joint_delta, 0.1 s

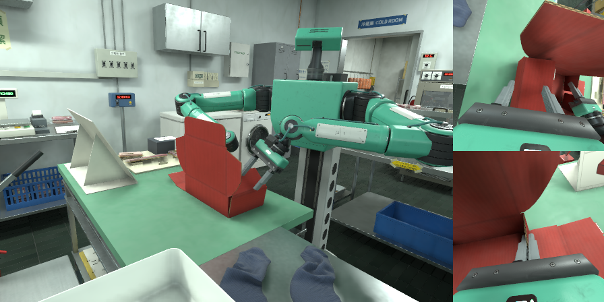R joints 84 44 -110 124 -160 81 -74, 591 -196 43, 77 -13 -63, -17 -99 -1, 2. L joints 81 42 -85 114 68 -60 73, 594 67 118, 38 -43 -82, -13 -90 41, 60. Torso joints 621. Base. Camera 1260 537 427, -73 -63 -26, -66 75 4

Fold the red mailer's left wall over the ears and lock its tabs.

R493498495495481504509498 L479470489494455503530499 B500500500
